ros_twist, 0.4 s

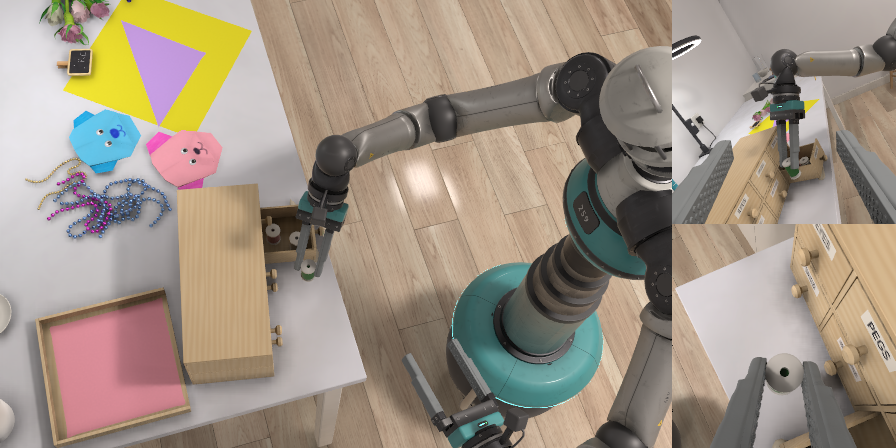R 529 -97 119, 33 47 -82, 82 -57 0, 27. L 408 164 299, 18 -98 -7, -91 -14 -39, 80. Camera 701 465 1544, -15 -40 -90, -96 28 4

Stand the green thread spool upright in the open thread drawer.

right_twist: {linear: {x: 0.003, y: -0.220, z: -0.011}, angular: {x: -0.01, y: 0.00, z: -0.03}}
right_gripper: {position: 0.000}
left_twist: {linear: {x: 0.000, y: 0.000, z: 0.000}, angular: {x: 0.00, y: 0.00, z: 0.00}}
left_gripper: {position: 0.080}
